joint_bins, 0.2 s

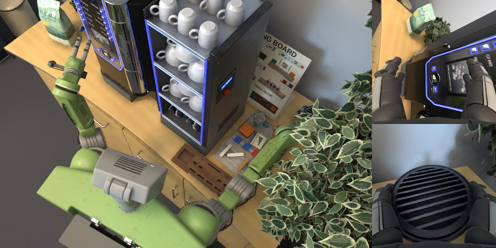R joints 14 35 23 43 149 48 -83, 826 -441 40, 78 -41 -47, -46 -89 1, 126, tips 19 -84 141, 18 77 144, -18 83 141, -18 -91 136. L joints 49 12 80 84 137 145 -89, 443 524 392, 74 50 -44, 60 -20 78, 126, tips 18 74 147, 18 -74 147, -18 -74 147, -18 74 147. Torso joints 592. Base. Camera -103 -276 1493, 39 23 -89, 47 -88 -2

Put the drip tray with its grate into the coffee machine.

128 127 130 129 128 130 127 255 128 129 127 128 128 128 128 128 128 128 126 127 128 128 128 128 128 128 128 255 128 128 128 128 128 128 128 128 128 128 128 128 128 128 128 128
